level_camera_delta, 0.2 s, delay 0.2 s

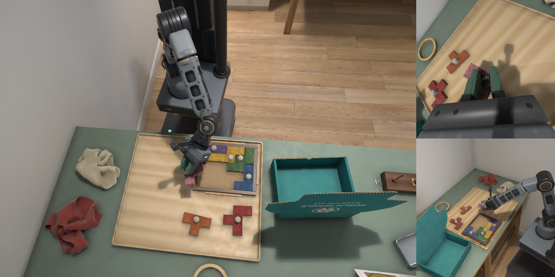R -134 942 333, -47 66 -59, -68 16 71, 19. Base. Camera 1066, -5 90 43, 100 6 0

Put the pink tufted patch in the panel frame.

R551532543515524507481 B500500500
